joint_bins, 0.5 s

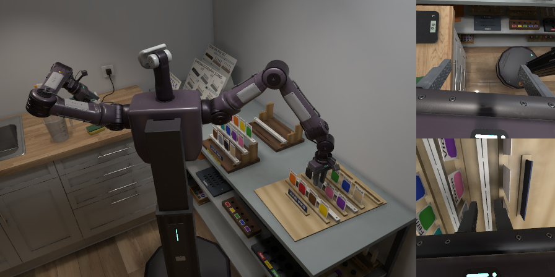R joints 20 137 -118 99 0 35 48, -86 -650 121, 0 0 -100, -38 93 0, 26. L joints 42 130 -35 117 -54 65 50, 332 379 360, 22 -60 -77, -94 -35 0, 110. Torso joints 780. Base. Camera -1214 -172 1162, 82 0 -57, -3 -100 -5

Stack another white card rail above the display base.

140 112 120 121 128 117 130 60 128 128 128 128 128 128 128 255 128 128 128 128
